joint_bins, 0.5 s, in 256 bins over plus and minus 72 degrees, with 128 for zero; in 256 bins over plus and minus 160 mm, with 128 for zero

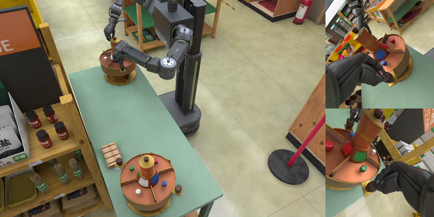R joints 125 72 -124 136 75 -52 38, 426 -200 212, 0 -1 -100, 86 52 0, 2, tips 12 32 105, 20 46 106, 5 47 105, -8 34 56, -18 33 50. L joints 87 50 -82 110 109 -63 -32, 453 91 212, 0 0 -100, -2 100 0, 2, tips 12 -32 104, 20 -47 105, 5 -47 105, -8 -33 55, -18 -33 50. Torso joints 667. Base. Camera 767 1346 1170, -30 -61 -74, -90 43 1

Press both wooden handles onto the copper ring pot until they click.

124 127 127 127 124 131 129 5 128 128 128 128 128 128 128 128 128 128 128 128 128 128 128 125 128 127 127 126 130 126 6 128 128 128 128 128 128 128 128 128 128 128 128 128 128 128 128 128 128 128
